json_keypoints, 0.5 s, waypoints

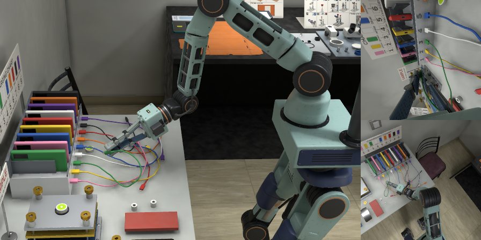R 624 0 134, 83 42 -36, -32 -18 -93, 12. Base. Camera 532 1285 1041, -8 -84 -53, -100 7 4
{"arm": {"points": [524.6, -50.0, 177.4, 629.4, 3.3, 148.6, 619.3, -2.5, 118.8]}, "base": [0.0, 0.0, 0.000]}

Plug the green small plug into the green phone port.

{"arm": {"points": [564.4, -43.4, 132.6, 662.3, 26.6, 135.9, 661.6, 25.6, 115.9]}}
